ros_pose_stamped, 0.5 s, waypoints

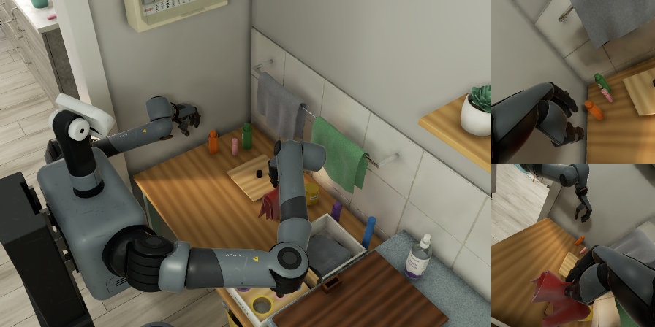R 582 -27 240, 1 1 -100, 1 100 1, 4, tips 16 33 124, 24 53 125, 6 54 124, -13 48 121. L 511 400 198, 15 10 -98, -88 -44 -17, 30, tips 17 -24 124, 26 -70 125, 6 -71 125, -15 -70 121. Base. Camera -88 -843 1354, 40 59 -70, 83 -56 0
right_pose: {position: {x: 0.5818, y: -0.0271, z: 0.2399}, orientation: {x: 0.004, y: 1.000, z: 0.004, w: 0.004}}
right_gripper: {position: 0.0038}
right_thumb: {thumb_x: 0.0160, thumb_y: 0.0330, thumb_z: 0.1239}
right_index: {index_x: 0.0240, index_y: 0.0528, index_z: 0.1248}
right_middle: {middle_x: 0.0056, middle_y: 0.0537, middle_z: 0.1245}
right_ring: {ring_x: -0.0126, ring_y: 0.0480, ring_z: 0.1214}
left_pose: {position: {x: 0.5105, y: 0.3997, z: 0.1975}, orientation: {x: -0.847, y: 0.523, z: -0.038, w: 0.080}}
left_gripper: {position: 0.0301}
left_thumb: {thumb_x: 0.0171, thumb_y: -0.0237, thumb_z: 0.1236}
left_index: {index_x: 0.0256, index_y: -0.0701, index_z: 0.1247}
left_middle: {middle_x: 0.0056, middle_y: -0.0705, middle_z: 0.1245}
left_ring: {ring_x: -0.0147, ring_y: -0.0704, ring_z: 0.1213}
base: {forward: 0.0000, left: 0.0000, turn_left: 0.000}

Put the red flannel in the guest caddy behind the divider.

right_pose: {position: {x: 0.6392, y: -0.1561, z: 0.2178}, orientation: {x: -0.008, y: 1.000, z: 0.004, w: 0.002}}
right_gripper: {position: 0.0000}
right_thumb: {thumb_x: 0.0201, thumb_y: 0.0613, thumb_z: 0.1123}
right_index: {index_x: 0.0232, index_y: 0.0378, index_z: 0.1182}
right_middle: {middle_x: 0.0056, middle_y: 0.0457, middle_z: 0.1205}
right_ring: {ring_x: -0.0127, ring_y: 0.0485, ring_z: 0.1212}
left_pose: {position: {x: 0.5105, y: 0.4000, z: 0.1974}, orientation: {x: -0.848, y: 0.523, z: -0.037, w: 0.080}}
left_gripper: {position: 0.0302}
left_thumb: {thumb_x: 0.0170, thumb_y: -0.0229, thumb_z: 0.1241}
left_index: {index_x: 0.0255, index_y: -0.0699, index_z: 0.1247}
left_ring: {ring_x: -0.0149, ring_y: -0.0697, ring_z: 0.1213}
